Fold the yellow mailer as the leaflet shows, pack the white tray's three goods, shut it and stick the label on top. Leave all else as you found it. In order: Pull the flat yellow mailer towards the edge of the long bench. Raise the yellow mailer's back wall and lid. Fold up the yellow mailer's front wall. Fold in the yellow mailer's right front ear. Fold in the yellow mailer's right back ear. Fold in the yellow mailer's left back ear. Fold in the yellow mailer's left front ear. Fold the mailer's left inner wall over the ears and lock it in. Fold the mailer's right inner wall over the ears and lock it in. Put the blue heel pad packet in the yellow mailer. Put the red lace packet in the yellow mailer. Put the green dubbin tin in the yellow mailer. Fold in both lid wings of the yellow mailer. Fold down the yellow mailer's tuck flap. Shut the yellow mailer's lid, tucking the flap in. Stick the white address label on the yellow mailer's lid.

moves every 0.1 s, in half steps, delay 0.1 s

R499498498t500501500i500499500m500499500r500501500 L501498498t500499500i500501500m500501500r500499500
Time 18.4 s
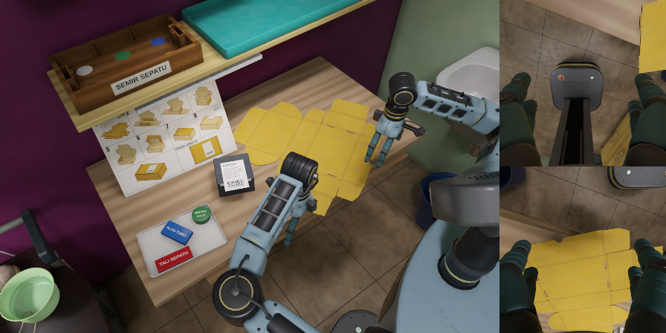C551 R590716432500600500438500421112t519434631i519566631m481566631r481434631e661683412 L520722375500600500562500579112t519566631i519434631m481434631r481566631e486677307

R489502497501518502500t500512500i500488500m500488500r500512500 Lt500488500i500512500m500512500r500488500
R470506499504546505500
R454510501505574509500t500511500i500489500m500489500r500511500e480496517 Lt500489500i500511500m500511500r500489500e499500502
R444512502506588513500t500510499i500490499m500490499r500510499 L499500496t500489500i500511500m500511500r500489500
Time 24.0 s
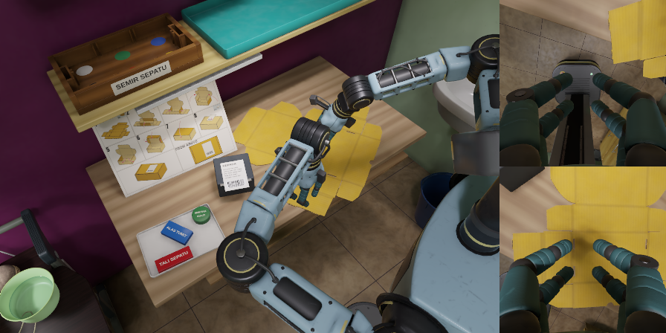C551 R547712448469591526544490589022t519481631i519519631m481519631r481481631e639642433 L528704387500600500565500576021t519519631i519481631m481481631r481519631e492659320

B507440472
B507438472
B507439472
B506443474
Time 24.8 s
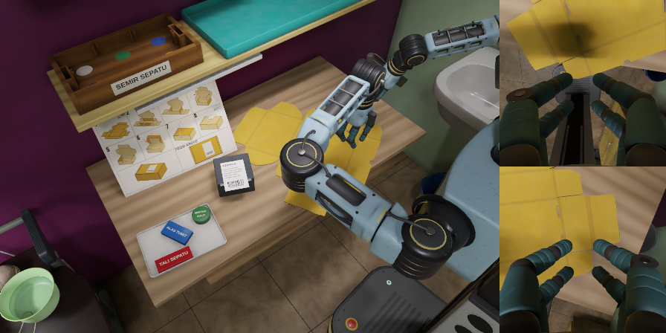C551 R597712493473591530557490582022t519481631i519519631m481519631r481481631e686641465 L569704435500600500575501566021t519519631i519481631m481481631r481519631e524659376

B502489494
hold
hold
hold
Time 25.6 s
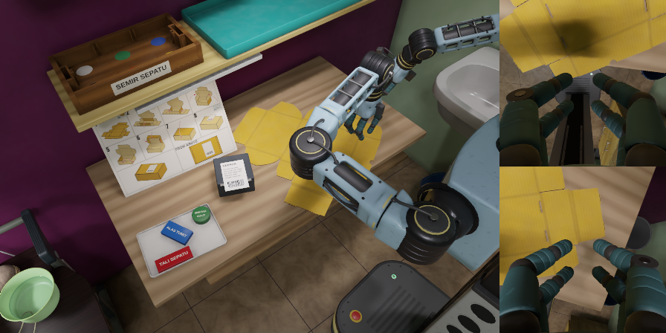C551 R602712497473591530558490581022t519481631i519519631m481519631r481481631e689642466 L573704440500600500576500564021t519519631i519481631m481481631r481519631e526659379

hold
hold
hold
hold
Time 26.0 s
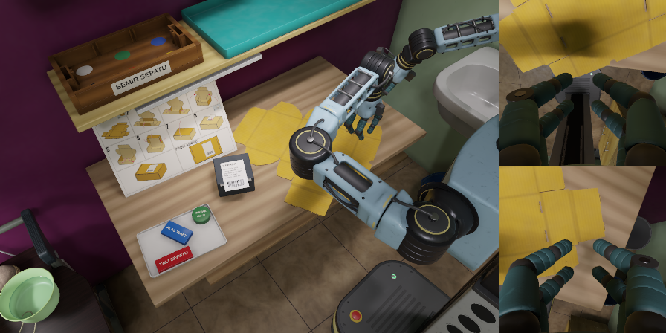C551 R602712497474591531558490581022t519481631i519519631m481519631r481481631e689642466 L573704439500600500576500565021t519519631i519481631m481481631r481519631e526659379

R502498499
R509494510502502499500
R522490525504506501500e513498494
R541486546507510502500e526500488
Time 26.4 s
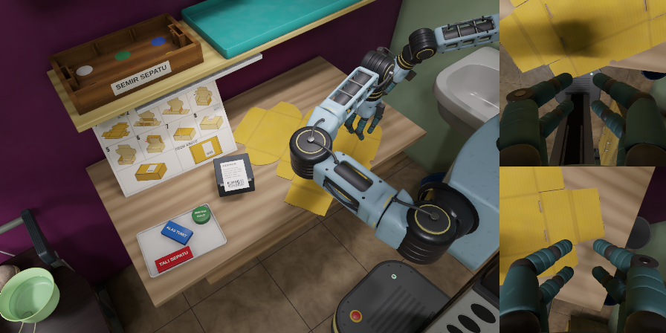C551 R602711498474591531559490580022t519481631i519519631m481519631r481481631e690642466 L573704439500600500576500564021t519519631i519481631m481481631r481519631e526659379

R561484563507516502500e538500482
R580482578507520504500e546508478
R595482586507522504500e558510470
R608488588508522506500e561522467
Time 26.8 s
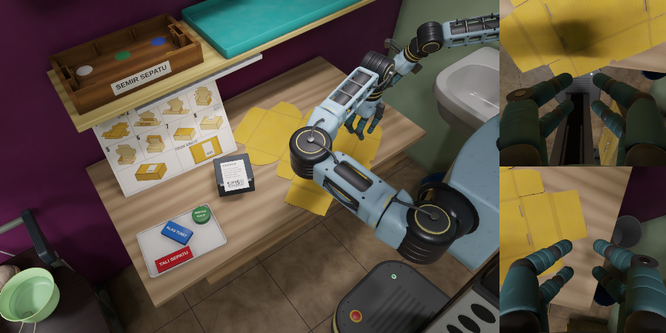C551 R611709507475590536564488576022t519481631i519519631m481519631r481481631e695642464 L573704439500600500576500564021t519519631i519481631m481481631r481519631e526659379

R615498584507524508500e561536467
R613514576503522511500e559550467
R601532565500520515500e553564469
R580550551497516518500e537576476
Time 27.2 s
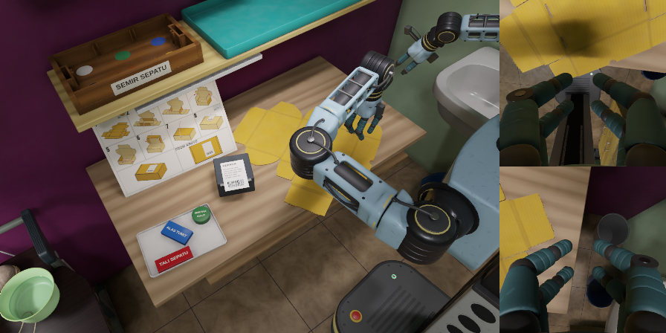C551 R628709521475588541574490567022t519481631i519519631m481519631r481481631e706648458 L573704439500600500576500564021t519519631i519481631m481481631r481519631e526659379

R551566537493512519500e524590484
R513578523490506522500
R472584511488500522500e485600507
R432582502489494524500e462594520
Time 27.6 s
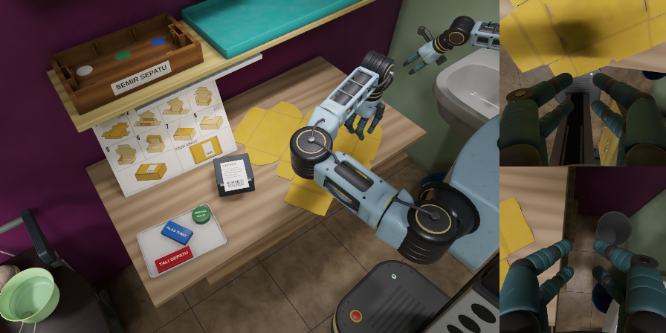C551 R638718529468586540579500561022t519481631i519519631m481519631r481481631e711662455 L573704439500600500576500564021t519519631i519481631m481481631r481519631e526659379

R394570495492486521500e443570532
R364556487495478518500e426568539
R344538483500472513500e411552546
R337518479505468509500e404536548
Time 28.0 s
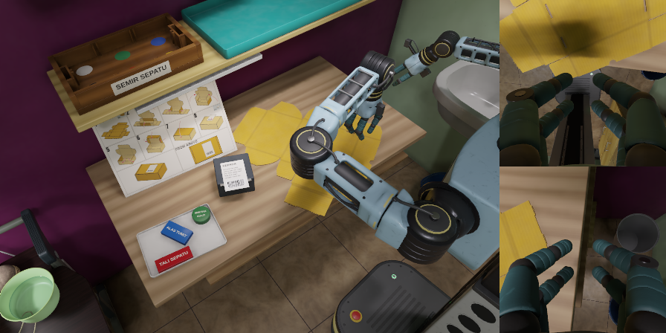C551 R624731529456583533575514565022t519481631i519519631m481519631r481481631e704676459 L573704439500600500576500564021t519519631i519481631m481481631r481519631e526658379

R339500478510466505500e402512549
R349486477515466502500e406498543
R364474481518468499500e413488537
R384468483520472496500e421482530
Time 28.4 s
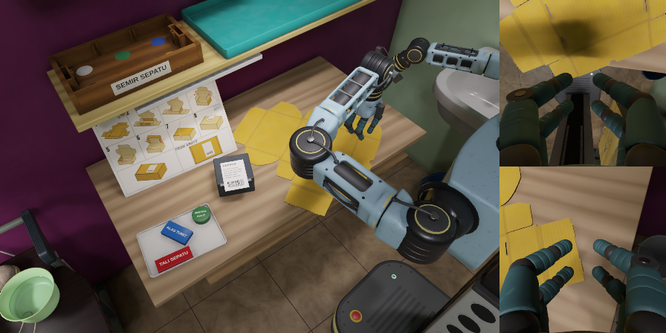C551 R595733526447580526559513580022t519481631i519519631m481519631r481481631e685680468 L573704439500600500576500564021t519519631i519481631m481481631r481519631e526659379

R404466487518476497500e430476525
R426468489515480495500e443474519
R446474493513484496500e456480513
R465480496510490497500e469486509
